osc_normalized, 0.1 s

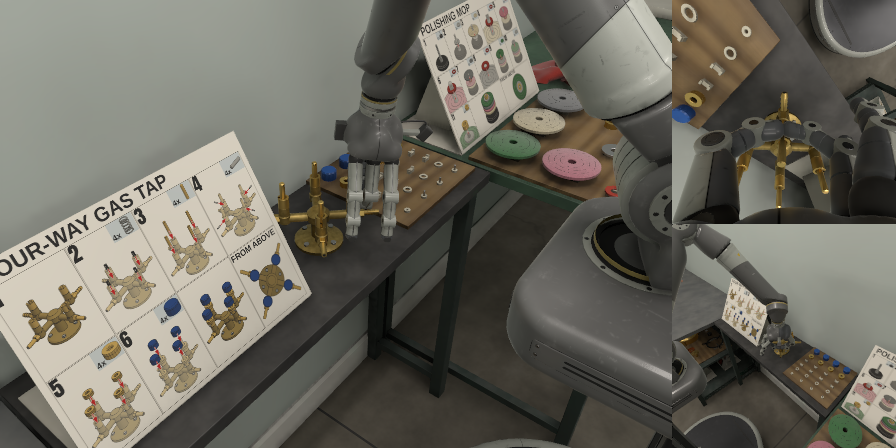R 531 -73 91, 9 8 -99, -70 71 0, 0, tips 0 -12 157, 30 94 176, 0 7 160, -30 94 177. Base. Camera 8 666 727, 49 -62 -61, -79 -62 0

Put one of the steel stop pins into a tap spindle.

[0.002, 0.001, 0.006, -0.008, 0.011, 0.000, 1.00, 0.000, -0.003, 0.006, 0.000, 0.000, 0.000, 0.000, 0.009, 0.006, 0.000, 0.000, 0.000, 0.000, 0.000, 0.000]
